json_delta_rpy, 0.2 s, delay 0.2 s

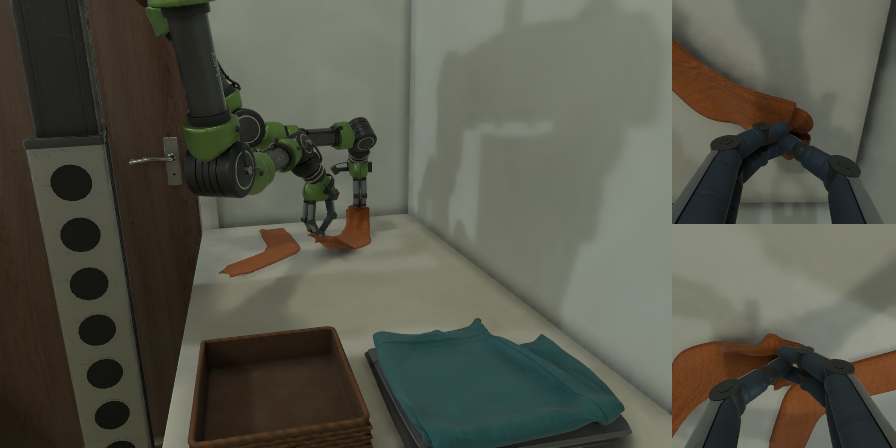R 415 119 77, 0 0 -100, -96 -27 0, 0, tips 0 -1 141, 12 3 144, -12 3 143. L 613 311 83, 0 0 -100, 29 96 0, 0, tips 0 1 140, 12 -3 143, -12 -4 144. Base. Camera -12 -1067 469, 35 89 -28, 93 -38 -3

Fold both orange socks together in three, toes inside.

{"right": {"position": {"x": -9.3, "y": -4.1, "z": 14.8}, "rotation": {"roll": -0.2, "pitch": -0.1, "yaw": 1.8}}, "left": {"position": {"x": -17.1, "y": -0.3, "z": 14.1}, "rotation": {"roll": 0.0, "pitch": -0.1, "yaw": 1.8}}}
